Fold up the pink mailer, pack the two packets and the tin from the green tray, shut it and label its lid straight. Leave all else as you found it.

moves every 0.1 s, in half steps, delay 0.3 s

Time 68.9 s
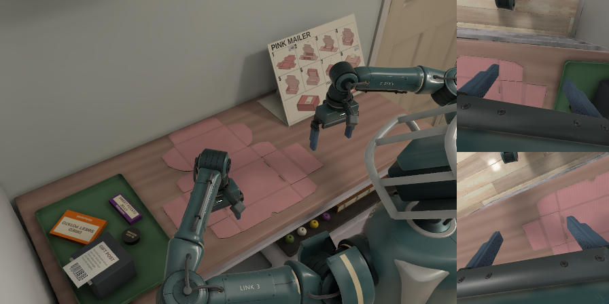C542 R574708490500600500411500454110e648666496 L494727429500600499411500455110e481687357

hold
R500496500 L500496500
R500484500e500484500 L500484500e500484500
R500466500e500466500 L500466500e500466500
R500452500e500456500 L500452500e500454500
R500450500e498454498 L500448500e500454502
R500452500e500456498 L500452500e500456502
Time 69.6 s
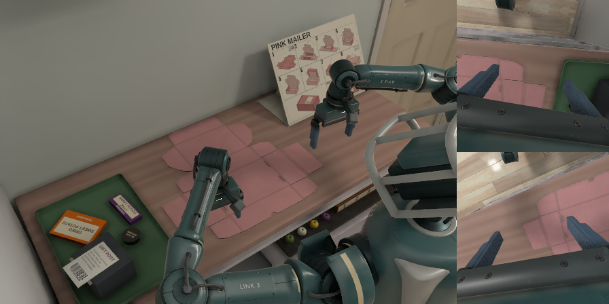C542 R574705490500600500411500454110e648665496 L494725429500600499411500455110e481686357

R500458500e500460500 L500460500e500460500
R500462500e500460500 L500462500e500460500
R500460500e500460500 L500460500e500458500
R500462500e500460500 L500462500e500460500
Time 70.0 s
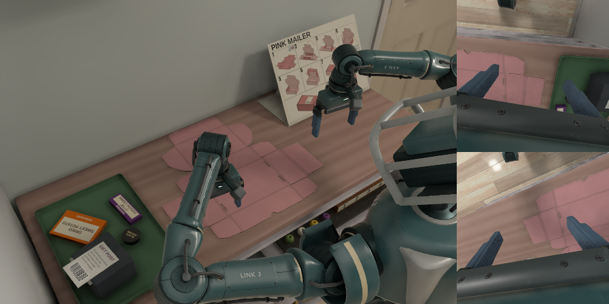C542 R574695490500600500411500454110e648655496 L494714429500600499411500455110e481676357

R500464500e500462502 L500464500e500462500
R500476500e501466504 L500476500e498468498
R500490500 L500490500
hold
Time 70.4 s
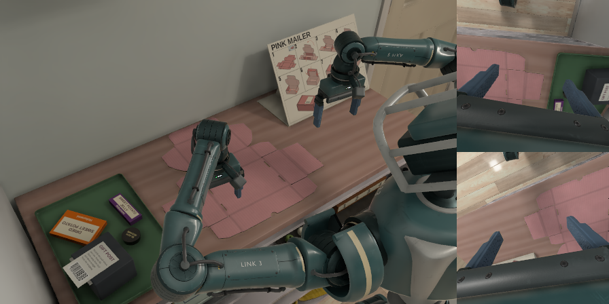C542 R574686490500600500411500454110e648646496 L494706429500600499411500455110e481668357

L500500500
hold
hold
hold
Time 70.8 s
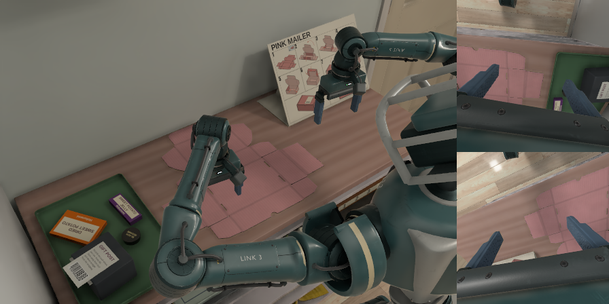C542 R574684490500600500411500454110e648642496 L494704429500600499411500455110e481664357

L499500504
L496502509504500503500
L493504517507498507500
L491506525510498510500
L488508534514498513500
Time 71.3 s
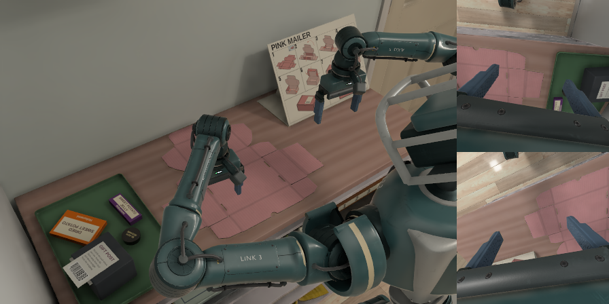C542 R574684490500600500411500454110e648642496 L494703429500600499411500455110e481663357

L486508542518500515500
L484506552521502518500
L485504560525502521500
L487502569531504522500
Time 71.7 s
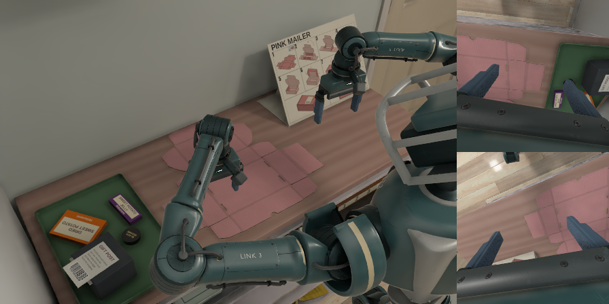C542 R574684490500600500411500454110e648642496 L492705434493600507411497454110e481663358

L492498578534508523500
L499494583536514523500
L510488589541520522500
L523482594543526520500
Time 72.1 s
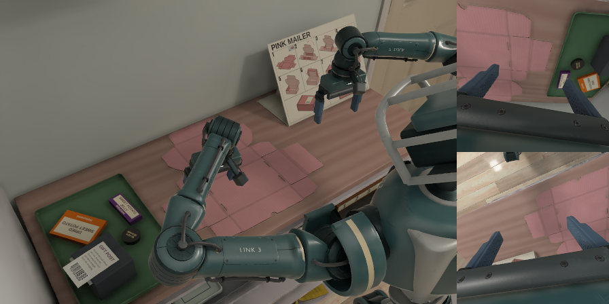C542 R574684490500600500411500454110e648642496 L488706447479595524411491455110e480661362

L541476595545532520500
L560470594547538519500
L581466588546546515500
L601460580546554515500
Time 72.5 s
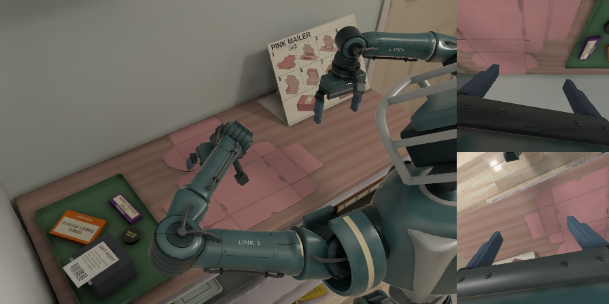C542 R574684490500600500411500454110e648642496 L490704466469579553407488464110e480660367

L616454566546560515500
L621450549546564515500e497512526
L622444533547568519500e496514520
L613438517546568525500e497514516
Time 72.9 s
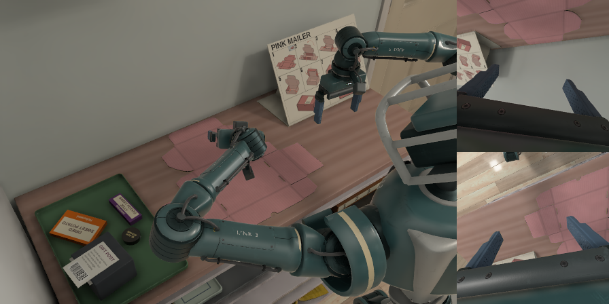C542 R574684490500600500411500454110e648642496 L506697485484553583402483491110e479660374

L595438501547566533500e498512510
L576442487545564541500e498512502
L555456478544560549500
L538470470543556555500e497512495
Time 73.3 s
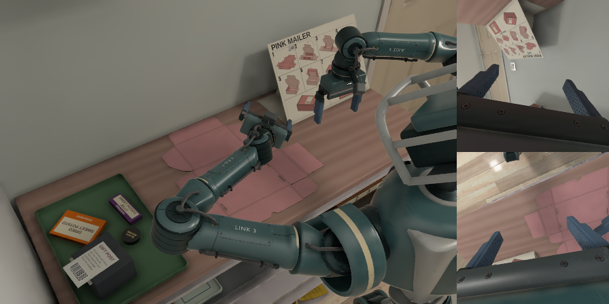C542 R574684490500600500411500454110e648642496 L531685494523523595411465530110e478663379

L525492464536552559500e497510493
R500500500 L516516458529548562500e497510493
L511538453523548565500e497512495
L503558450512546567500e498508500
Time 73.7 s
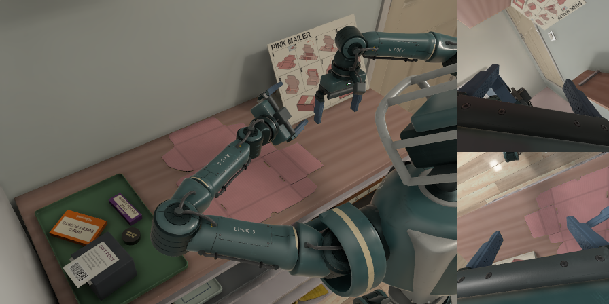C542 R574684490500600500411500454110e648642496 L544675490558509581449427545110e478665379

L495574450504540568500e499506504
L485582450496536566500e499508508
L474584453490532563500e499510514
L463580459488526563500e498510512
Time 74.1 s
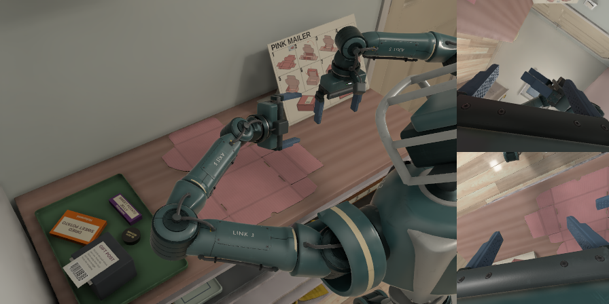C542 R574684490500600500411500454110e648642496 L546683480574531559506409541110e477667378

L452572465489520561500e500506512
L445562469489514559500e500506512
L439548477490508555500e500506512
L436538482491504551500e500506512
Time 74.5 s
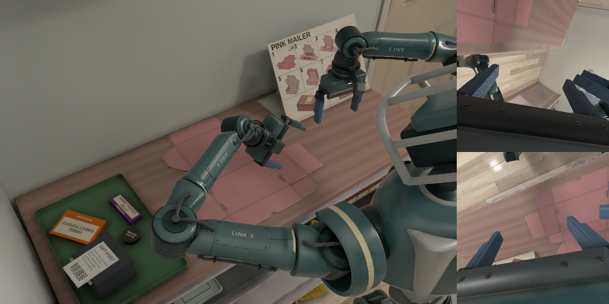C542 R574684490500600500411500454110e648642496 L541700470562568539556426538110e477669380

L435528486491500547500e500508512
L437518490492498541500e500508512
L443510491495496538500e500508510
L448506495496494534500e500506510
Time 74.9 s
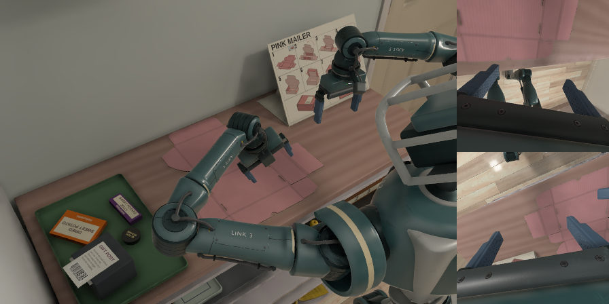C542 R574684490500600500411500454110e648642496 L528711464532590529583459538110e477670383

L456502496497494528500e499506506
L462498497500496524500e500500502
L470498497499496518500e500502502
L480496496500496512500e501502504
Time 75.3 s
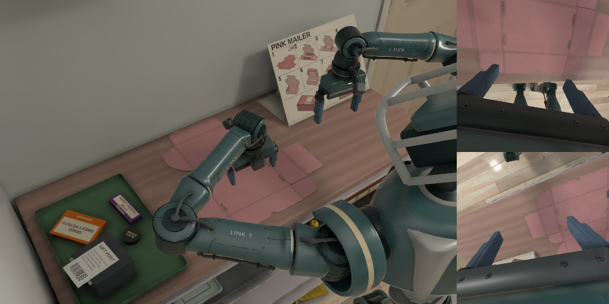C542 R574684490500600500411500454110e648642496 L516714462504597524590486542110e477672385

L488498498
L496500499499498504500
hold
L500500502500500500500
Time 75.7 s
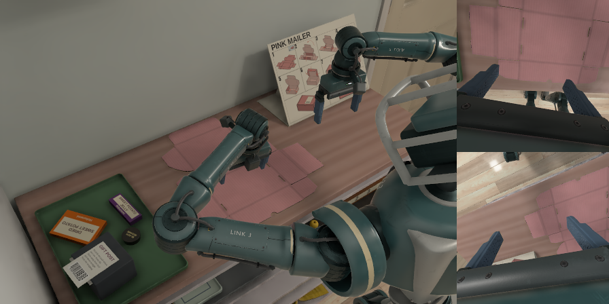C542 R574684490500600500411500454110e648642496 L509713461490597523589499545110e477673385

L500500500
hold
B502504509
B506511525
